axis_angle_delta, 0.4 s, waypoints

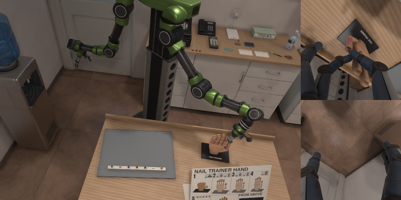R 248 -610 864, 0 0 -100, 100 0 0, 126, tips 0 -75 146, 12 74 147, -12 74 147. L 89 811 1035, -5 -7 -100, 98 -21 -3, 23, tips 0 6 144, 12 -66 147, -12 -3 143. Base. Camera 1063 1015 2182, -52 -48 -71, -72 69 6

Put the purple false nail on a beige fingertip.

right position: 0.1 -0.1 -0.1; rotation: 0.99 -0.12 0.11 0.1
left position: -0.1 0.0 -0.6; rotation: 0.43 -0.90 -0.09 5.5; gripper: 0.9; thumb: 0.0 -0.3 -0.1; index: 0.0 0.0 0.0; middle: 0.0 0.5 -0.3
base: 0.0 0.0 0.0
